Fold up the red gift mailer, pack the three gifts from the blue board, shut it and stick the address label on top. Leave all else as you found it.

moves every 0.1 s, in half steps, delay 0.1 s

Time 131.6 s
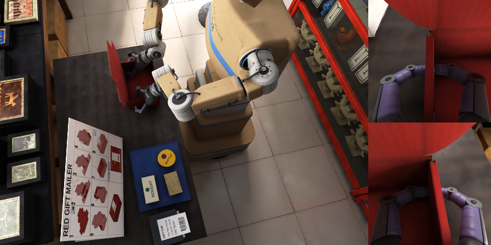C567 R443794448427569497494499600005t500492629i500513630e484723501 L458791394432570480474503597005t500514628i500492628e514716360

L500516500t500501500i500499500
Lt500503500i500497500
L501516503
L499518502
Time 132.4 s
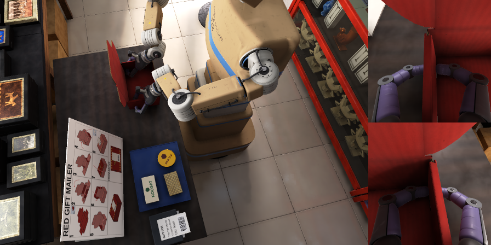C567 R443794448427569497494499600005t500492629i500513630e484723501 L458792395433571481475503597012t500517628i500489629e514716360

hold
hold
L499520502
L499522502
hold
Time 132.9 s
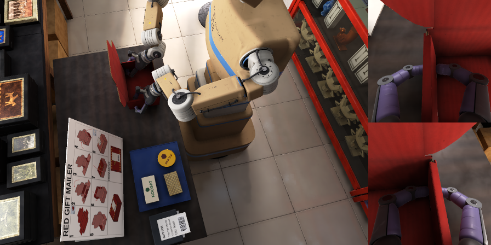C567 R443793448427569497494499600005t500492629i500513630e484723501 L458792395433572481476502597013t500518629i500488629e514715359

L500524500t500499499i500502499
L500526500
hold
Lt500499500
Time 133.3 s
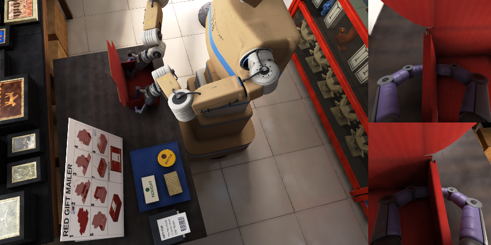C567 R443793448427569497494499600005t500492629i500513630e484723501 L458792395433572482476502597012t500517628i500488628e514715359

R500498500500500500500 L500498500500500500500
hold
Li500502499
hold
